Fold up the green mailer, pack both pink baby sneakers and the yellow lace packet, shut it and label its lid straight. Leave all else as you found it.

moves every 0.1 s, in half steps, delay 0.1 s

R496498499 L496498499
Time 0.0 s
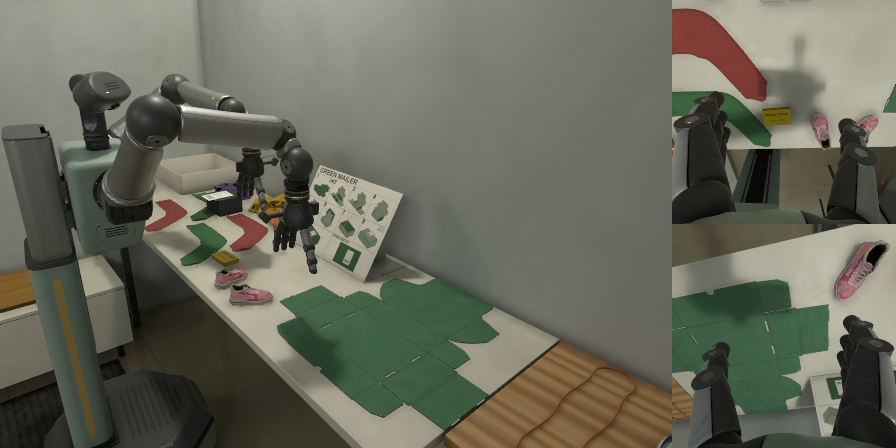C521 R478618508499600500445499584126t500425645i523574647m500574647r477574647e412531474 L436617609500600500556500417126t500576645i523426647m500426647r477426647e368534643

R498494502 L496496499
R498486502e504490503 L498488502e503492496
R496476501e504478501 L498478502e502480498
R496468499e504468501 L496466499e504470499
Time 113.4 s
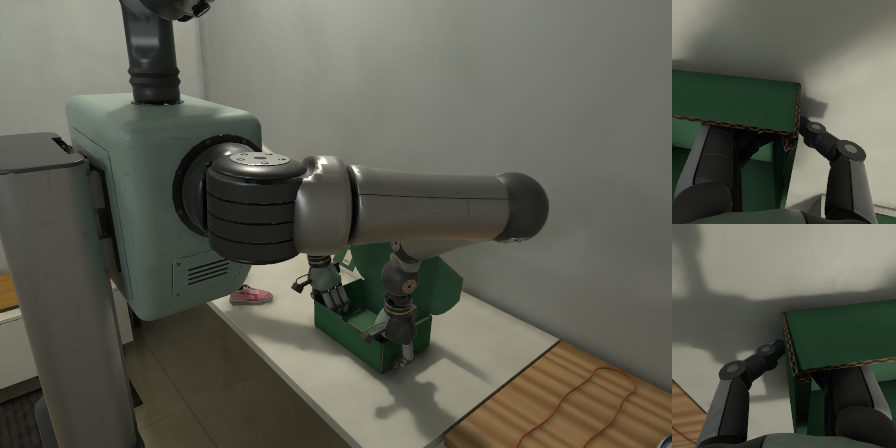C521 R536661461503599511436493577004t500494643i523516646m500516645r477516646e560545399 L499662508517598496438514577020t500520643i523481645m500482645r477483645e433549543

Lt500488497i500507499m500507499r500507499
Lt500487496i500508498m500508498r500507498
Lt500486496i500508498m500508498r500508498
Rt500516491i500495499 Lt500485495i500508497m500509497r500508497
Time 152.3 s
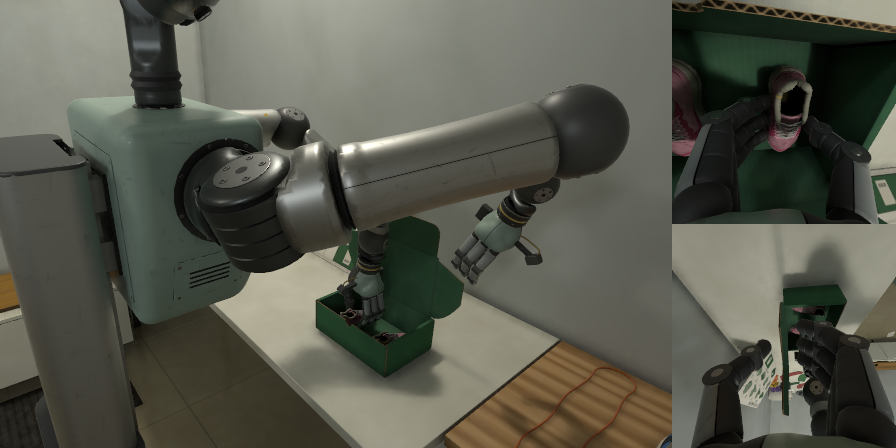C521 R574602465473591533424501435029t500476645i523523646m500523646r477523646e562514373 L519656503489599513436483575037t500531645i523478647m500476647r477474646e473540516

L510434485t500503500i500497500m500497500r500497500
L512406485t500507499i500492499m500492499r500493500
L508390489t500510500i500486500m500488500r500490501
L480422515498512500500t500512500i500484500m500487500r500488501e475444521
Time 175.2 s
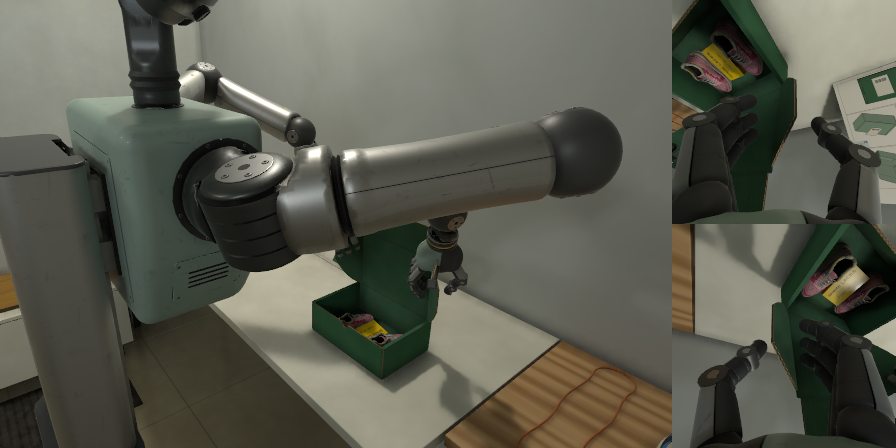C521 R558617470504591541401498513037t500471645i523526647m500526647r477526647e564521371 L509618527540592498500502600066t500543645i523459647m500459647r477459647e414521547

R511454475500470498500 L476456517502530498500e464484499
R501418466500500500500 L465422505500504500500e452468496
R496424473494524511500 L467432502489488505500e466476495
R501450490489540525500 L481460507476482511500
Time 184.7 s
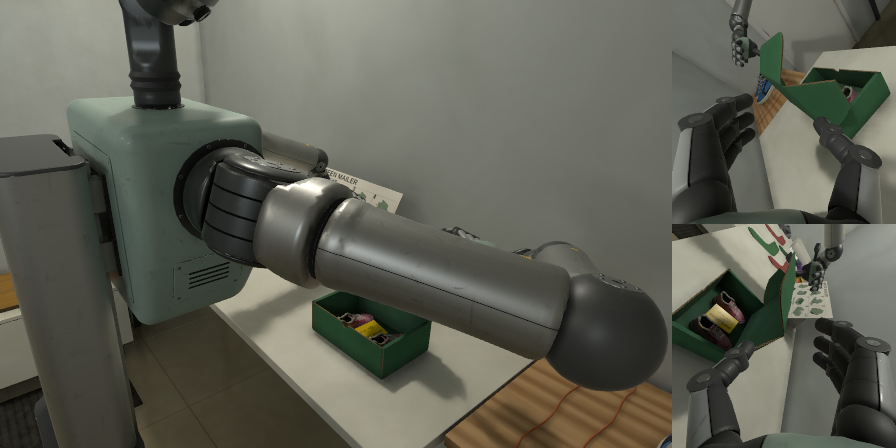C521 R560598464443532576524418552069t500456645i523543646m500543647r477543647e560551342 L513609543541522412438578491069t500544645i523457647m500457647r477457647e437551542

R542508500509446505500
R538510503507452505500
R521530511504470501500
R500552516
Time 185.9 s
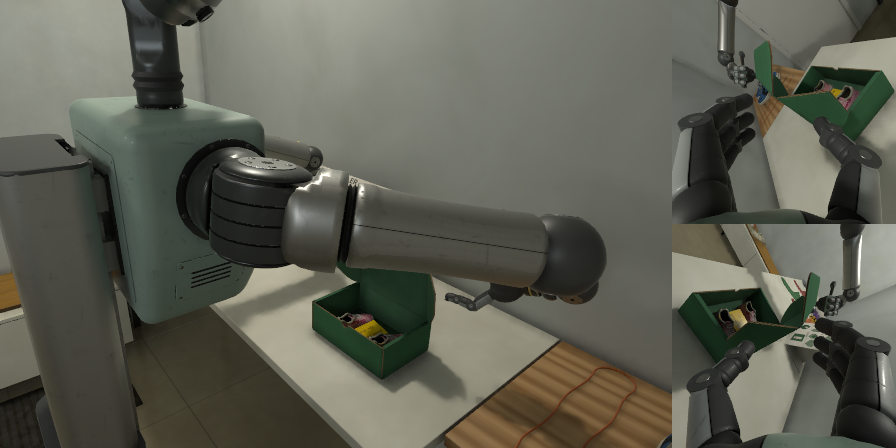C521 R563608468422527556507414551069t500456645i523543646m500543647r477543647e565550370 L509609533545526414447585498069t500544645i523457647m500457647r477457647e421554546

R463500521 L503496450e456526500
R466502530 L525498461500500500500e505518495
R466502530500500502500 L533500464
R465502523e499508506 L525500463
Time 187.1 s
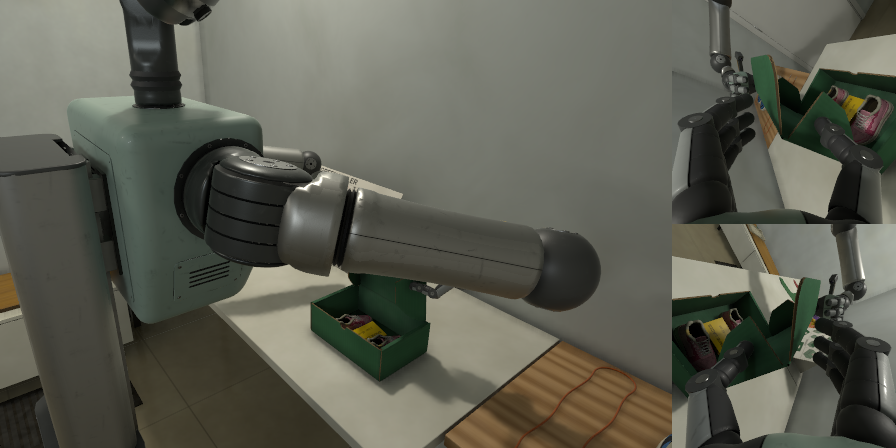C521 R547608479422527556507414551070t500455645i523543646m500543647r477543647e564554371 L517609516545527415449586500071t500546645i523457647m500457647r477457647e416563545

hold
R487504490509500491500t500502500 L489506488507500491500
R475514476519500480500 L475516476517500480500
R470518470524498475500t500502500 L468520471522502473500
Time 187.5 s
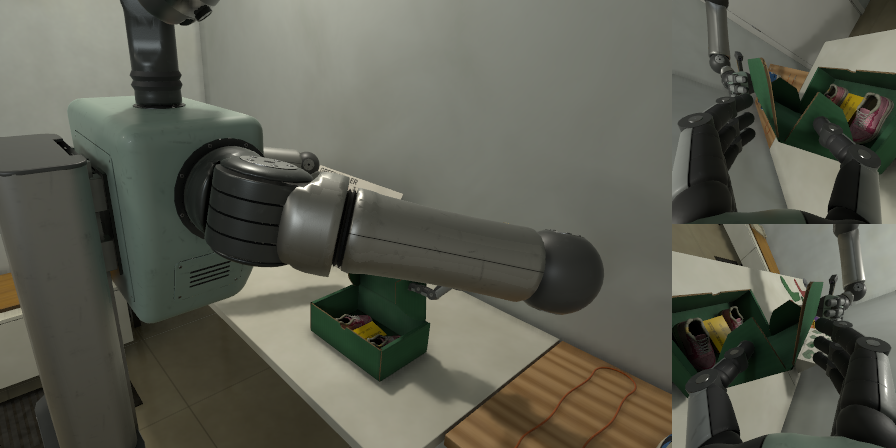C521 R545610477424529558501411545069t500456645i523543646m500543647r477543647e564554366 L515611514547529416455589505069t500544645i523457647m500457647r477457647e410565545

R472516472526498473500 L467518473524502471500t500499500
R475520476524500473500 L475518476524498473500
R479522479522504473500 L478520481522496473500
R478522481524504475500t500500501 L478520481522496473500t500501500
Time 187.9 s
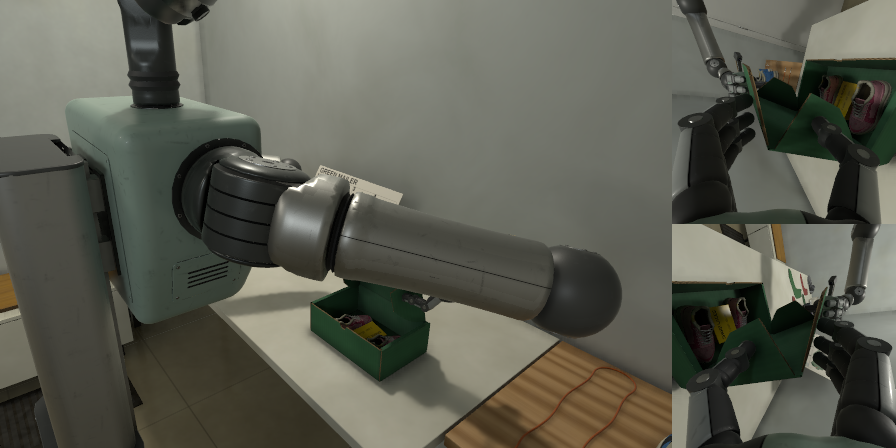C521 R540614472431533564481406529068t500457645i523545646m500543647r477543647e563555356 L509615509553533422474594522067t500543645i523457647m500457647r477457647e398567544

R475522478524502475500t500499501i500498501 L477524479522496475500
R471526476522500473500i500497501 L475524476522498473500t500502500
R471528474522500473500 L473526474524500473500
R473532474524500473500t500499500i500496500e492506473 L473530476524500473500t500502499
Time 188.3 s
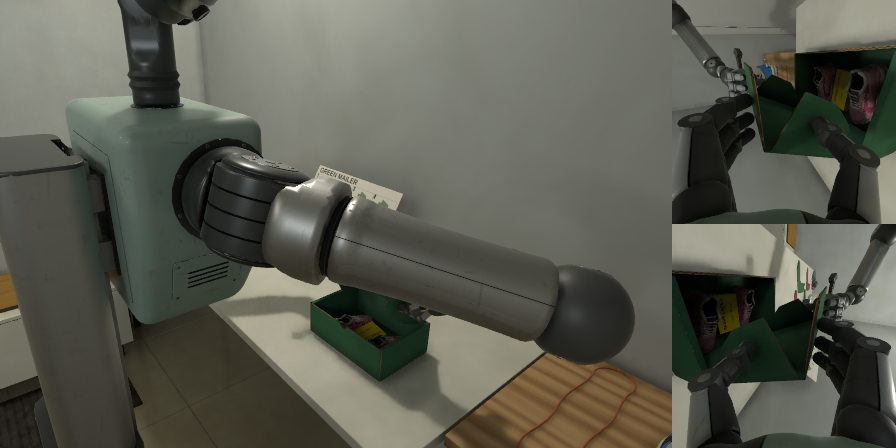C521 R535620467438535570463408513069t500456645i523545647m500543647r477543647e561556348 L504621504561535429492592538068t500543645i523457647m500457647r477457647e387568542

R477532477524500473500t500499500 L474530480522500473500
R481534475524500475500 L476532483522500473500t500502499
R483536476522500475500i500496500 L478536483522500475500
R487534478519500476500 L482534485519500476500t500501500
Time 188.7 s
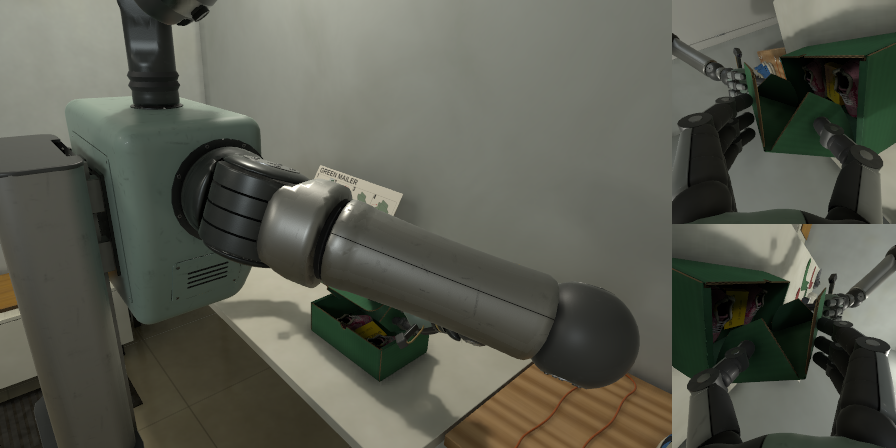C521 R530627462445534577446416498070t500455645i523544647m500543647r477543647e558558342 L499629501568533435510584553070t500545644i523457647m500457647r477457647e380569540

R492530483519498478500i500495500 L485528490517500480500
R496520487512498485500t500499499i500495499 L491518495512500485500
R499508494505500495500 L497508495t500500501
Rt500500499i500495499
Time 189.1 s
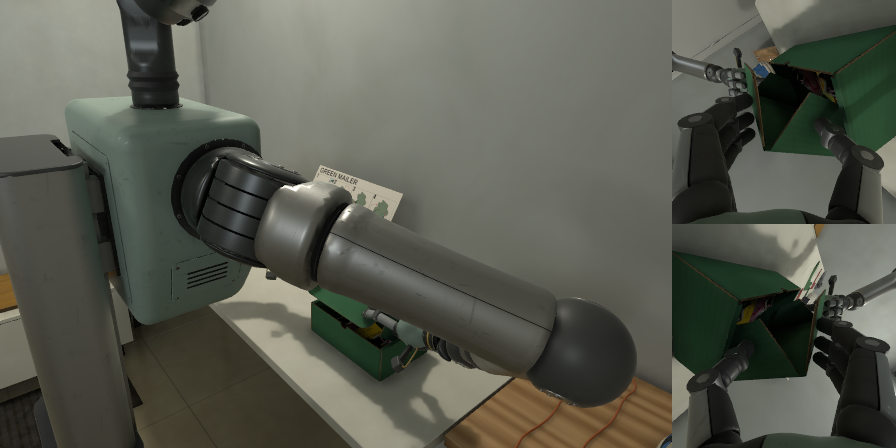C521 R529632460448532579437423490071t500454645i523543647m500543647r477543647e557560340 L497633500571532437519577561071t500546644i523457647m500457647r477457647e377570539

hold
Rt500501500
Lt500499501
R506496487499502504500t500503501i500498500m500497500r500497500 L498498500
R526490455497504510500t500506501i500499501m500495500r500495500 L493498505t500499500
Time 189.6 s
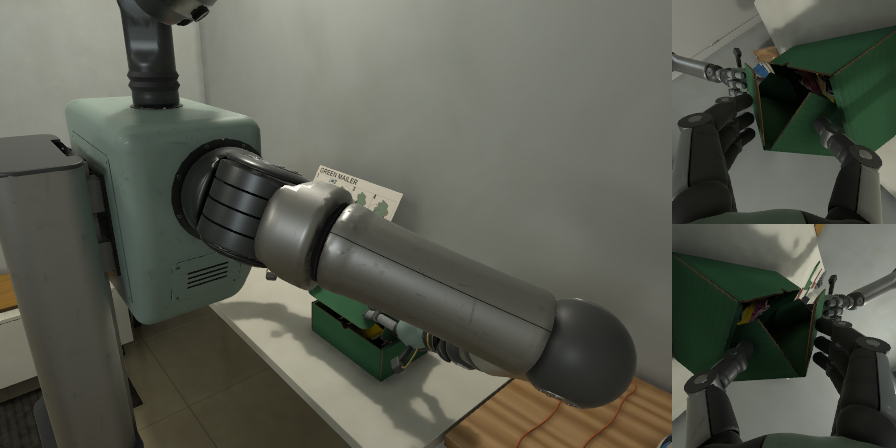C521 R530632459449532580438422491071t500454644i523542646m500543647r477542647e557560339 L497633500571532437519577560070t500545645i523457647m500457647r477457647e377570539

R536480440493502509500 L491498507
R528468455490492497500t500505500i500501500m500495500r500495500 L493500505
R510456483489480478500t500505500i500501500m500496500 L496500501i500502500
R499446504485468464500t500507499i500496499m500496499r500496499e521442523
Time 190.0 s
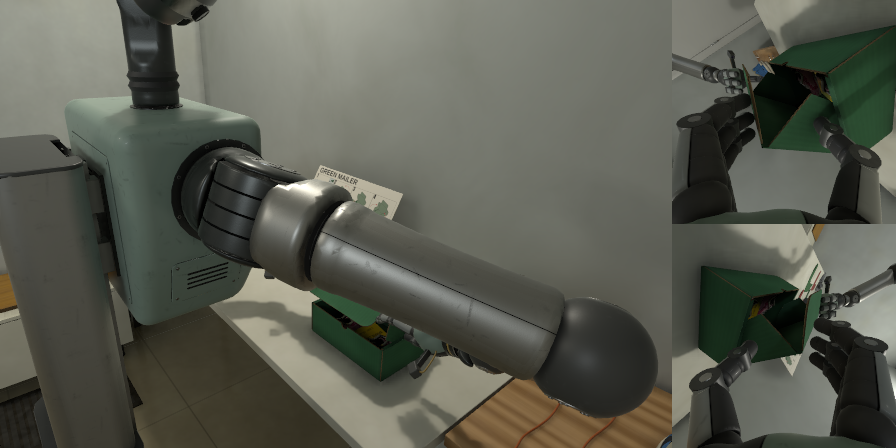C521 R536625450446539574435424493059t500460645i523542647m500537647r477537647e556552333 L496633501571532437519577561070t500545645i523455647m500457647r477457647e377569539

R492440515484462455500t500501500i500499500m500499500r500499500e527434542 L498500500
R492440515484462453500t500501500i500496500m500499500 Li500503500
R490444513486464456500t500501500i500499500
R486454516485466460500t500499500i500495500 Li500504500
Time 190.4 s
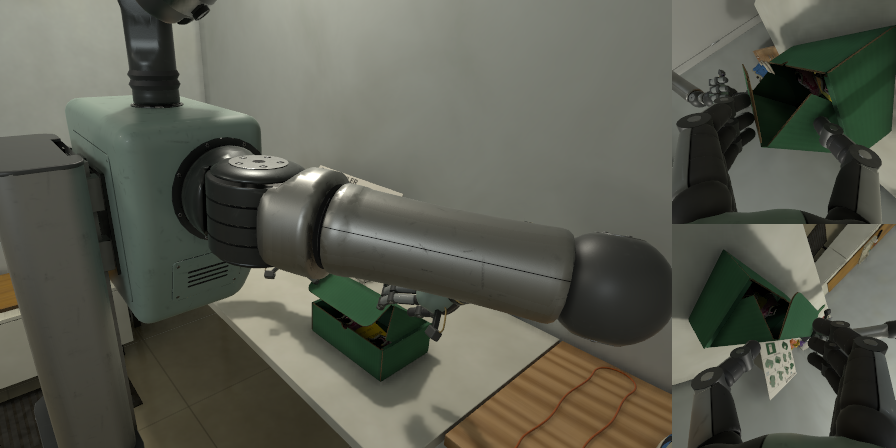C521 R535614452446565554417448480055t500463645i523539647m500536647r477536647e561539341 L496633501571532437519578560070t500545645i523455647m500457647r477457647e377569539

R478462525486464458500t500499500
R469474536484466457500t500499500 Li500504500
R459486549485466460500 Lt500499500i500504500
R447498563485466460500
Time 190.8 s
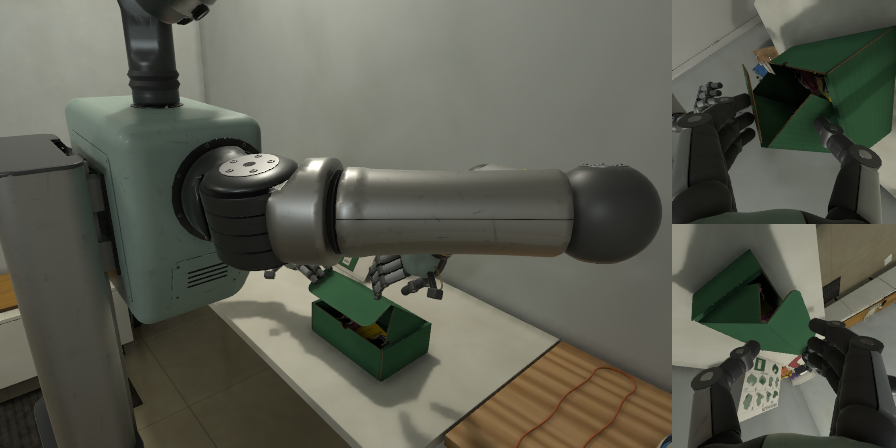C521 R529609459459585532412472462055t500463645i523536647m500535647r477536647e565528363 L496633501571532437519578560070t500545645i523456647m500457647r477457647e376569539

R438508568485468460500e486446666 Li500505500
R436510570486466458500
R438510566487468460500
R448508555488472466500
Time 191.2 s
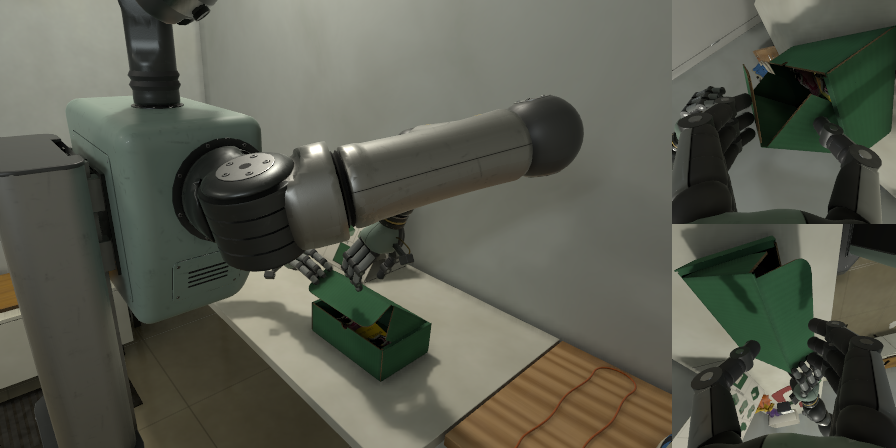C521 R517612474481597514419493442055t500462645i523536647m500535647r477536647e559517398 L495633501571531437519578560070t500544645i523456647m500457647r477457647e376569539

R460506539492478473500 Li500505499
R482502516
R496500501501498496500
hold
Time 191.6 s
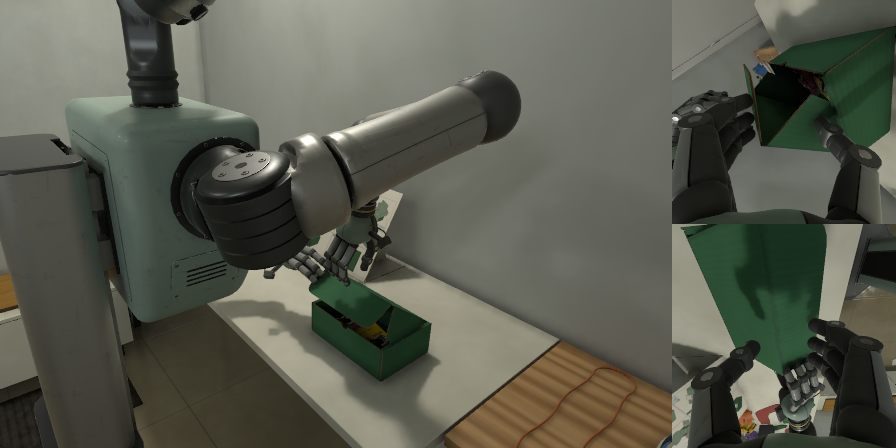C521 R512613480492599509424500435055t500462645i523536647m500535647r477536647e551514412 L495633502571531437519578560070t500545645i523458646m500457647r477457647e376569539

hold
hold
R499522494
R499544492502500498500
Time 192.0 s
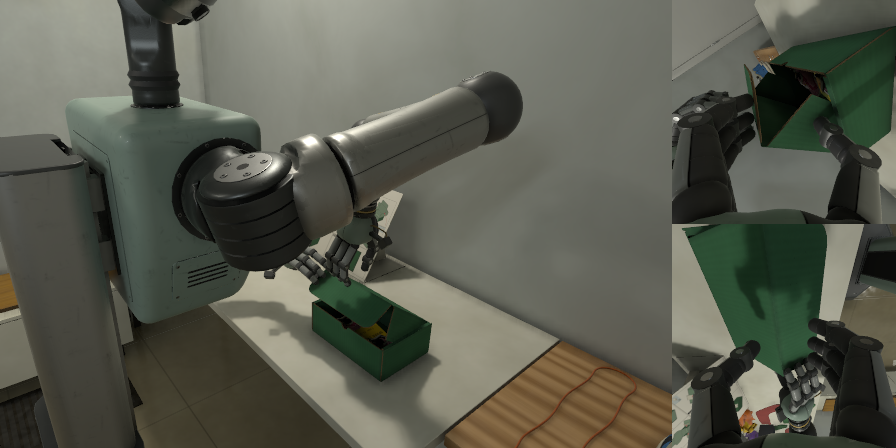C521 R512615479492599509424500435055t500462645i523536647m500535647r477536647e552515413 L495633501571531437519578560070t500545645i523458646m500457647r477457647e376569539

R501546492505500495500 Li500502501
R503536496507500493500e499514508
R502528498509502491500
R502522500510500489500 L496498501
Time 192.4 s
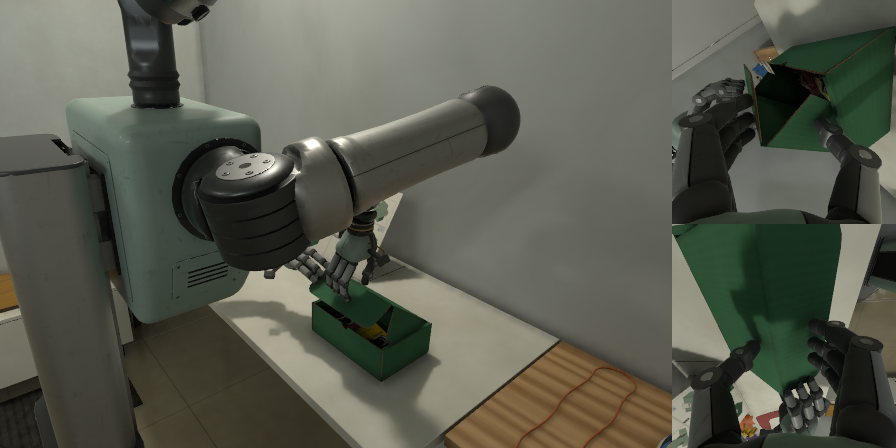C521 R513624479497599514424507435055t500462645i523536647m500535647r477536647e552519414 L495633502571532437519578560070t500545645i523459647m500457647r477457647e376569539

R502510498505500495500 L474494525i500501500
R500496498500500500500 L459490551502502500500i500498500
L483482562514512500500t500501500
L521472565528526500500
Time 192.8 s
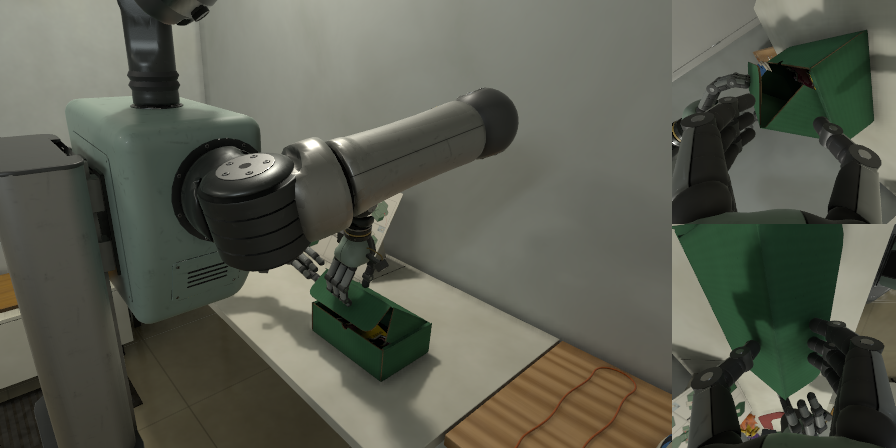C521 R513624479500599515424510435055t500462645i523537647m500535647r477536647e552519414 L490631511569534436521575563069t500544645i523459647m500457647r477457647e374565539

Ri500498500 L554462566538538499500e600478538
L566460563542542500500e622466537
L571466554542540500500e635460531
L573480540540538499500
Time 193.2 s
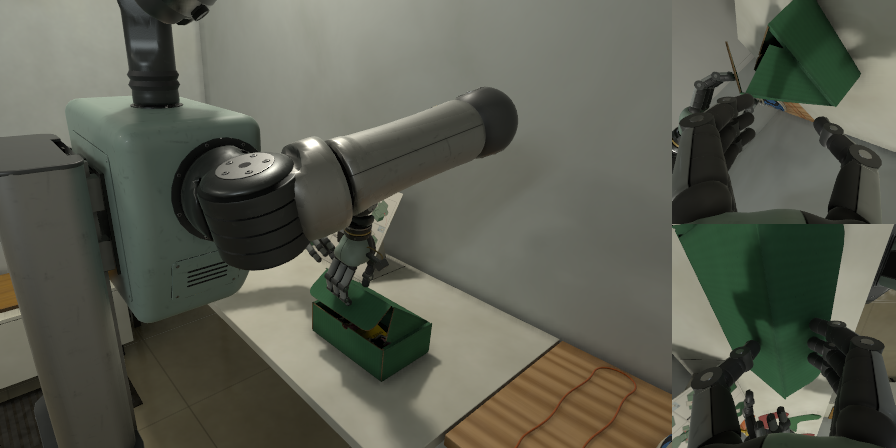C521 R513624479499599515424509435055t500462645i523537647m500535647r477536647e552519414 L503625525550553432542554573070t500545645i523458647m500457647r477457647e398558547

Ri500497500 L584498522540538499500
L594514507540536499500
Ri500497500 L603528496538534501500
L605536488536532501500
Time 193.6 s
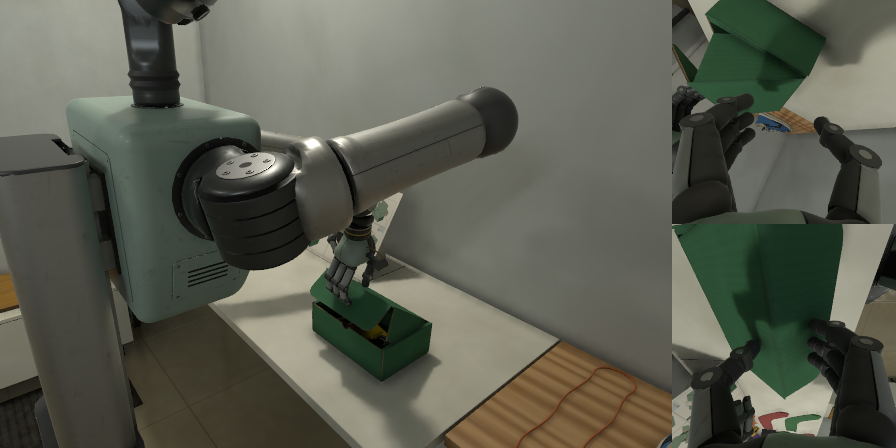C521 R513624479499599515424509435055t500462645i523536647m500535647r477536647e552519415 L522628529533571438562533571070t500545645i523458647m500457647r477457647e432550544

L596542479533528498500
L585548469526522500500
R498498498500500500500 L578556460522518501500
L573562453518514498500
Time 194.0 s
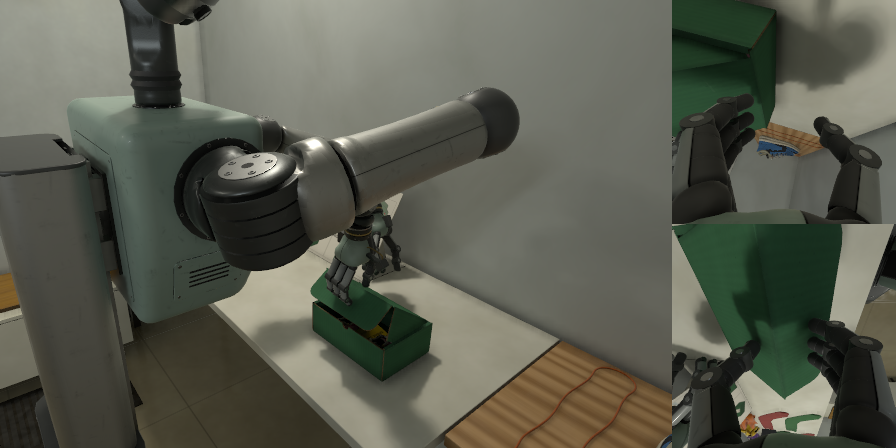C521 R513624479499599515424509435055t500462645i523535647m500535647r477536647e552519415 L542638524522583448575520563070t500545645i523458647m500457647r477457647e461550527

L552560459512510498500
L525556467508506499500
L493550477
R500502502502500498500 L470544484500498500500
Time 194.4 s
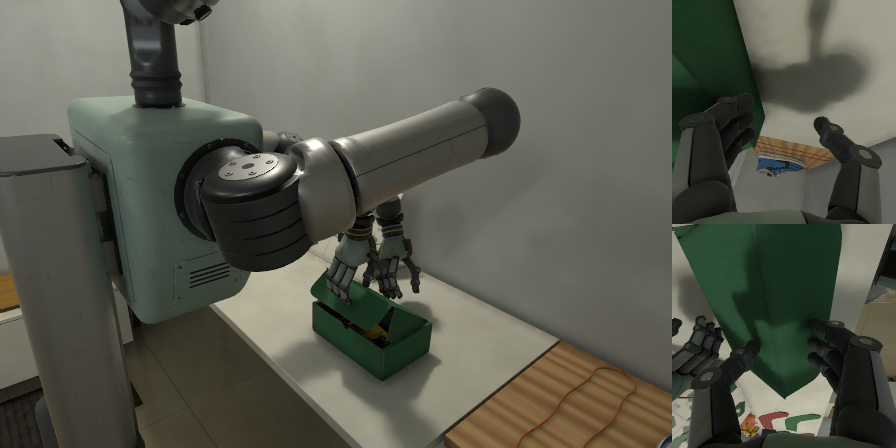C521 R513624479499599515424509435055t500462645i523535647m500535647r477536647e551519415 L549651517520586453579515560070t500545645i523458647m500457647r477457647e471557516

R509506509509500491500 L476518495
R520512519514500484500i500497499 L490496499498498500500i500498500
R522520517510500487500 L498490498
R517526510i500495499 Lm500498500
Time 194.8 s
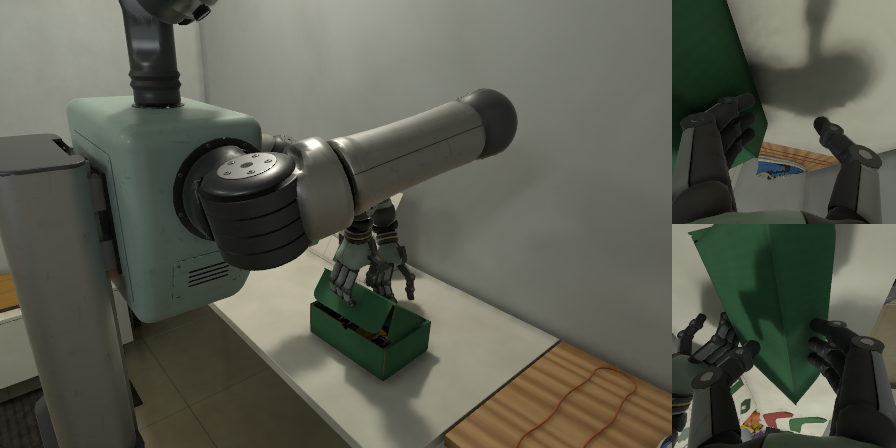C521 R516627482506598521425519436056t500462645i523537646m500536647r477536647e551521416 L546653517520585452578515561068t500545645i523459647m500459647r477457647e468558518

R504530501507500491500r500499500 Li500497500m500497500
R491532491512500485500 L497496494i500496499
R486534486512500485500i500496500
R487532488509500491500m500498500r500498500 Li500496499m500496499
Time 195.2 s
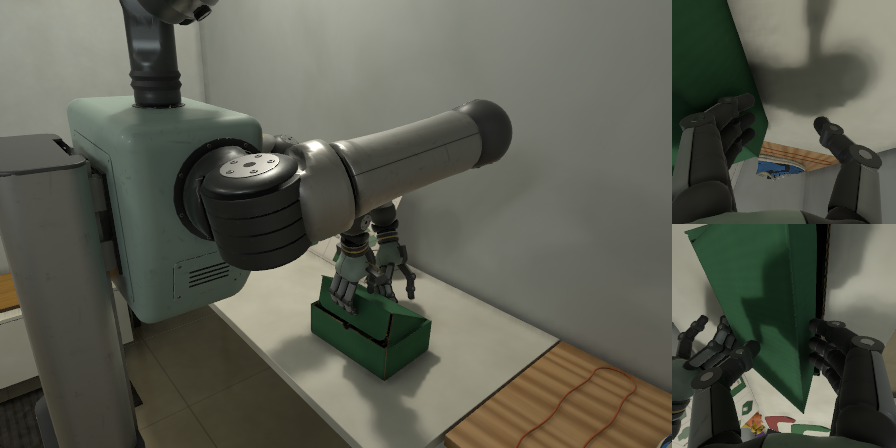C521 R515633481514595527427528438056t500462645i523535646m500537647r477537647e550525418 L547652517520586452578515561068t500545645i523459647m500459647r477457647e468558518

R489532490502500500500r500497500
R489530490495500507500 Li500495500
R484522486488500513500t500501500m500498500 Lm500495500
R478516481483502518500t500502500i500497500
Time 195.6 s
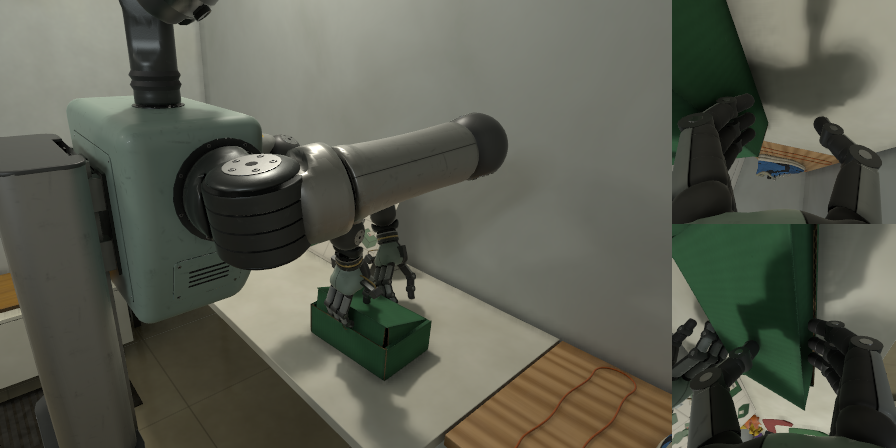C521 R513639479510596525426524437056t500461645i523534646m500535647r477535647e551529419 L547652517520585452578515561070t500545645i523456646m500457646r477457647e468558518

R478514483483502520500i500501500m500499500r500499500e502512498 Li500497500
R484514486485500518500t500503500i500502500m500501500r500501500e502512498 Li500501500m500501500
R493516491490500513500t500504500i500503500m500501500e502514498 Li500502500m500503500
R499516496493500509500 Li500503500
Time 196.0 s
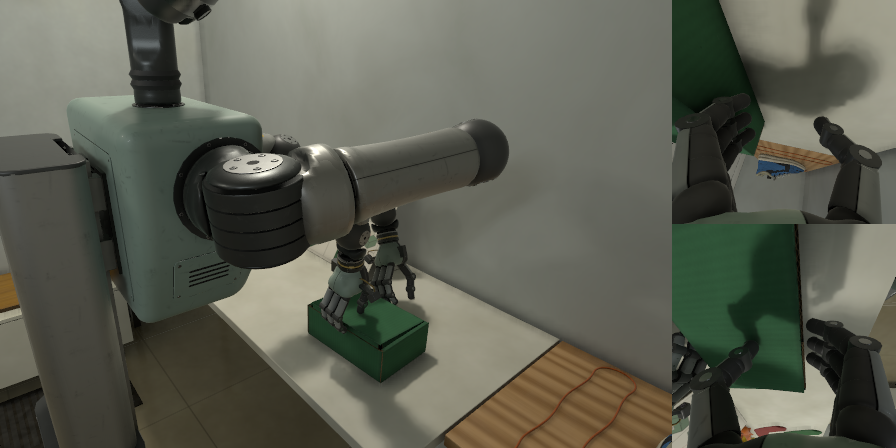C521 R510642477498599515424508436056t500461645i523534646m500535647r477535647e551531418 L547652517520585452578516561072t500545645i523455646m500455646r477457647e468558518

R500510498t500504500
hold
Rt500503500
hold
Rt500503500
hold
L494498497
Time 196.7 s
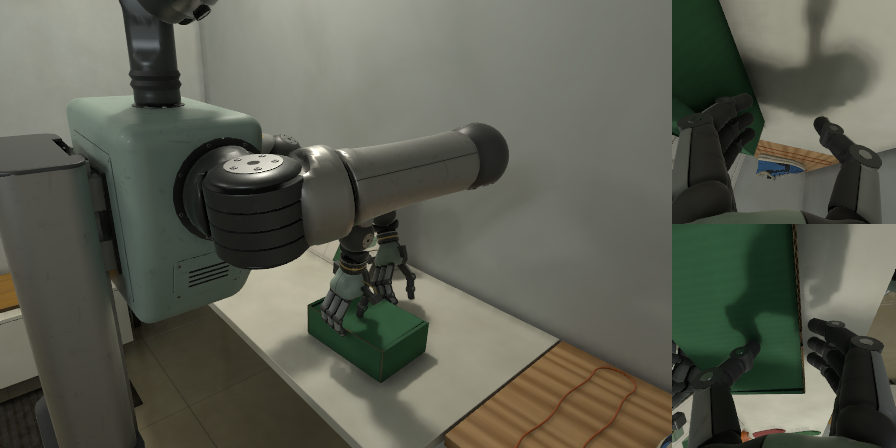C521 R510643477497599513424506436055t500463645i523535646m500535647r477535647e551532418 L547652517520585452578516561070t500545645i523457646m500457646r477457647e468558518

L494496497
hold
hold
hold
R498474500 L509464507
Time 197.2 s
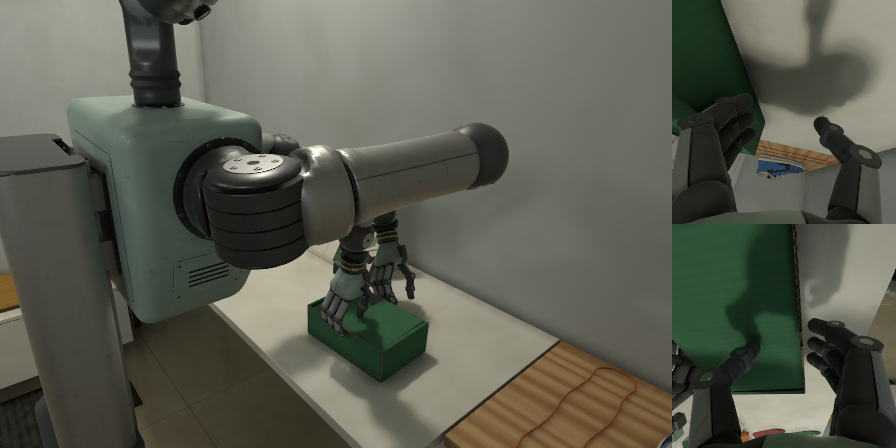C521 R510643477497599513424506436055t500463645i523535646m500535647r477535647e551532418 L546652517520585452578516561070t500545645i523457646m500457646r477457647e468557519

R498444500 L520430517
R498420500t500500501 L513412510
R496416497t500499500 L498416498
R498444498t500498500 L492446497
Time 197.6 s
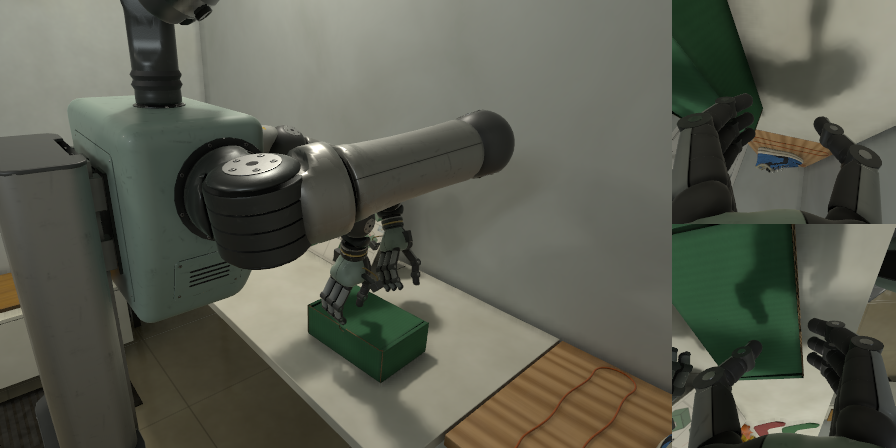C521 R510631477497599513424506436053t500465645i523535646m500535647r477535647e552523415 L550638520521585452578515561070t500545645i523457646m500457646r477457647e468548521

R498480500 L492480497
hold
hold
hold
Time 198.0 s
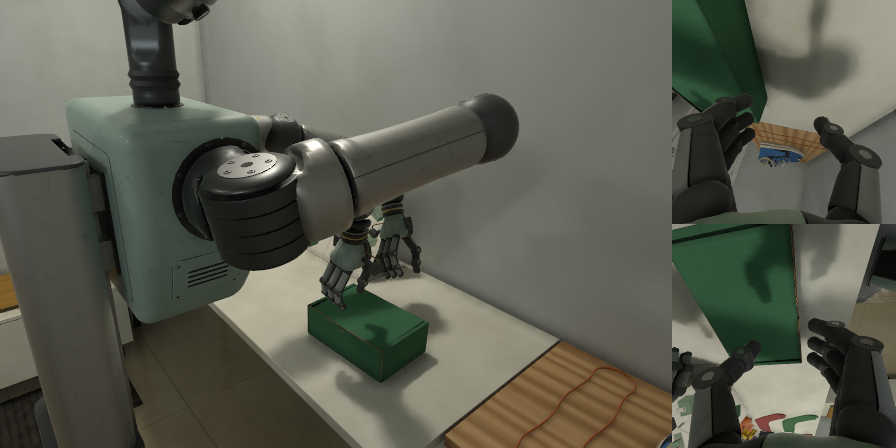C521 R510626477497599513424506436055t500463645i523535646m500535647r477535647e552521415 L549633520520585452578516561070t500545645i523457646m500457646r477457647e468546522

hold
R497498495
hold
hold
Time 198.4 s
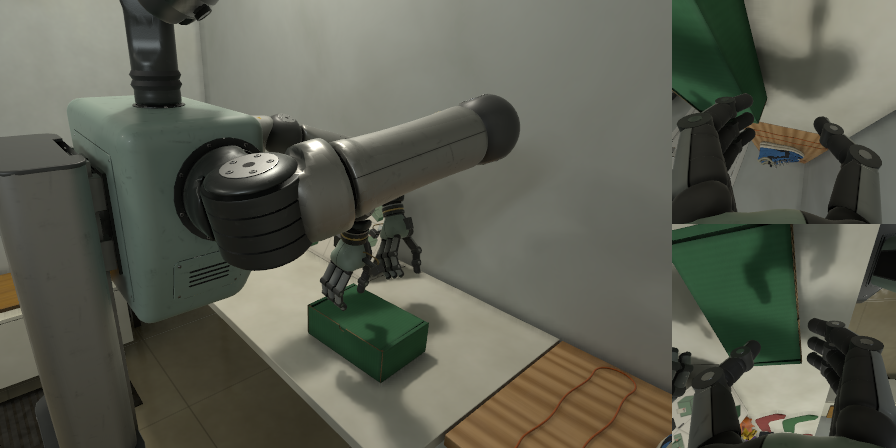C521 R510626476497599513424506436055t500463645i523535646m500535647r477535647e552521415 L549633520520585452578516561070t500545645i523457646m500457646r477457647e468546522

hold
Lr500499500
Lt500504501i500492501m500496501r500491501
Lt500515503i500474499m500486503r500474499
Lt500524501i500457494m500476501r500453490
Lt500528498i500452484m500475499r500458488
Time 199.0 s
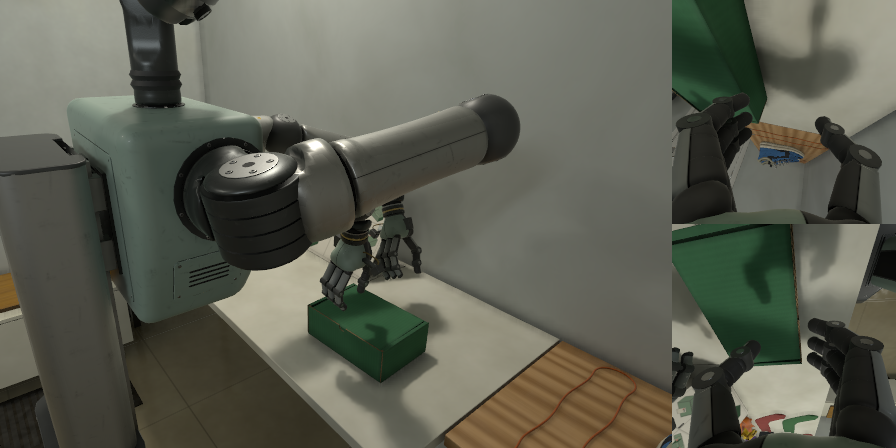C521 R510626476497599513424506436055t500463645i523535646m500535647r477535647e552521415 L549633520520585452578516561087t500553647i523442647m500448649r477442648e468546522

Lt500518498i500471488m500482498r500468486
Lt500510498i500486491r500481488
Lt500504499i500490492r500489492
hold
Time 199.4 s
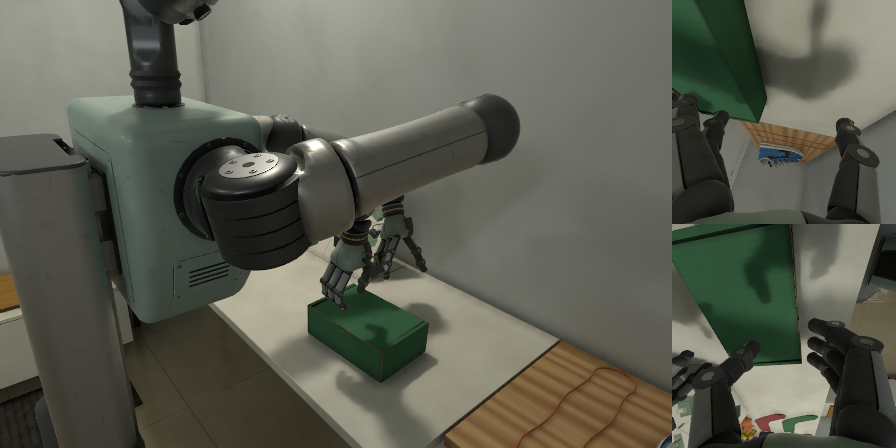C521 R510626477497599513424506436055t500463645i523535646m500535647r477535647e552521415 L549633520520585452578516561126t500574646i523404634m500426647r477401632e468546522

R503496494t500498500i500502500m500502500r500502500 L488496496500498500500t500499500m500502500
R522478473t500495500i500505500m500505500r500505500 L452478499489488505500t500495500m500505500
R543460451t500492500i500509500m500508500r500509500e527468435 L412458506479476507500t500491500m500508500
R562458444t500489500i500511500m500511500r500511500e529466419 L394450510475470507500t500490499m500510499
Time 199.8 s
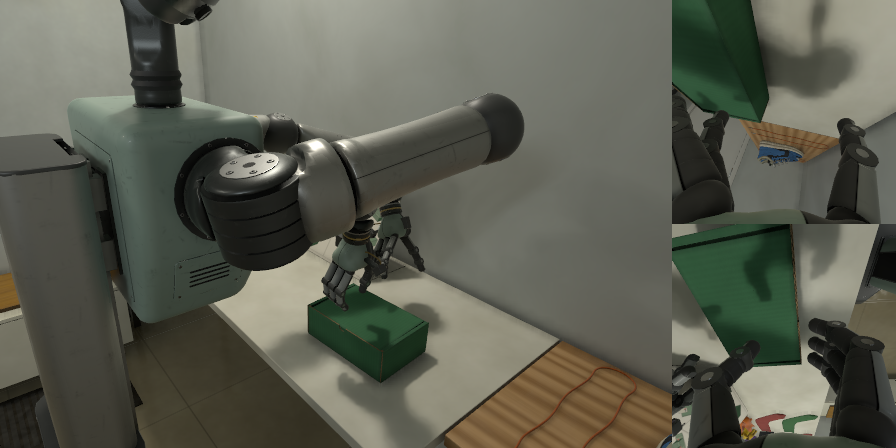C521 R514623473496599513424506436059t500461645i523538646m500538647r477538647e555518407 L543631520522583449573521565124t500572645i523397629m500430647r477398630e455546533

R582468447498498498500t500488500i500512500m500512500r500512500 L388450507475470509500t500490499m500510499
R595482454496498497500t500490500i500509500m500510500r500509500 L396456508473470508500t500492500m500510500
R604496460497498495500m500506500 L403464513472470510500t500493500m500510500
R600502465497498495500 L415476519470470510500t500494500m500511500
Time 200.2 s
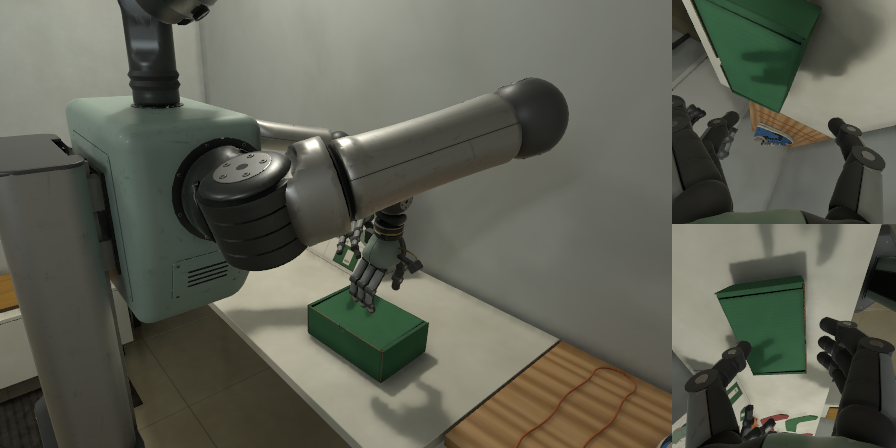C521 R532618462498599512424506435084t500449645i523550646m500551647r477550647e560515390 L520621522530574440555538575101t500561645i523397629m500442647r477398629e424550546

R598500465497498494500e508494457 L424486528468466510500t500494500m500511500
R596496465497498494500 L431496535466464512500t500493500m500511500
R591494466497498494500 L438502538466464512500t500492500m500512500
R592496464497498495500 L442504541466462512500t500492500m500512500
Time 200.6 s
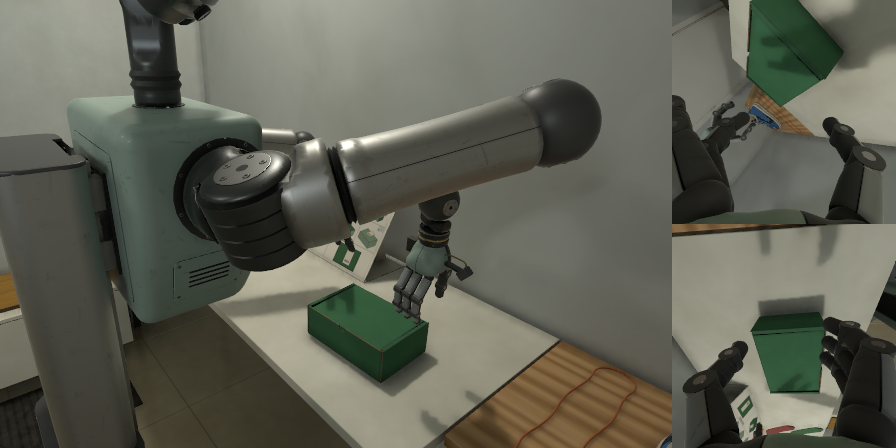C521 R554618455501600509426507433087t500447645i523552646m500552647r477551647e562514380 L505618529541562433530559574082t500554645i523397629m500455647r477398629e404555548

R594498464497498495500 L442506543466462512500t500491500m500512500
R594496464497498495500 L440506540468462510500t500491500m500512500
R596496463497498494500 L440504540468460510500t500491500m500512500
R596496463e504514482 L440502538466462512500t500491500m500512500
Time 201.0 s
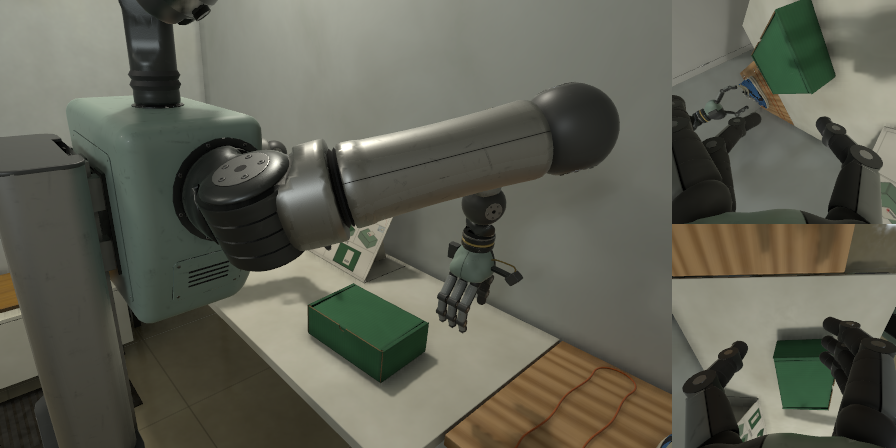C521 R574617448504600507427507432087t500447645i523552646m500552647r477551647e563514374 L492620539556550434504578562059t500545645i523397629m500469647r477398629e387558545

R600496459497500494500e506520487 L440502538466462512500t500491500m500505500
R564498474e506526497 L442504539468462510500t500490500m500505500
R509500495500500498500e504520499 L440506538468462512500t500489500m500503500
R477498505 L440506538468462512500t500488500m500503500
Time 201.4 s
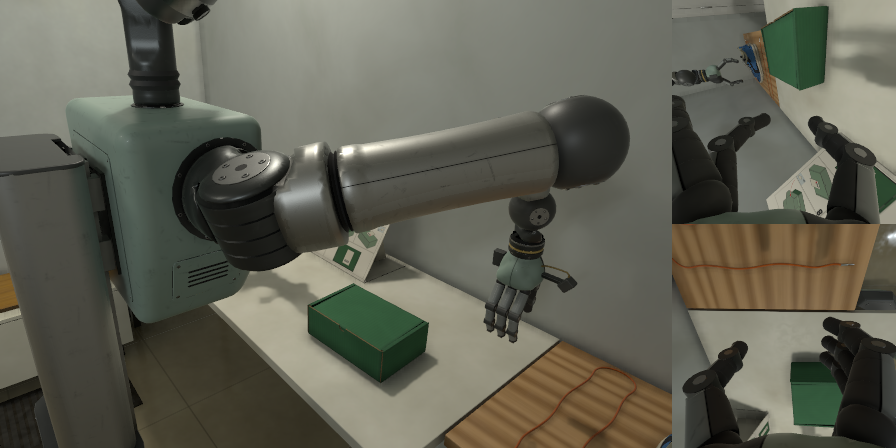C521 R591617442506600506428509432087t500447645i523552646m500552647r477551647e564519371 L480621548571540442481590538040t500535645i523397629m500477647r477398629e371558540

L440510542466460510500t500488500
R494498499 L442514543466460510500t500496499i500501501m500506499
L446520543466462512500t500498500i500500501m500501500
L447524545468462512500t500497500
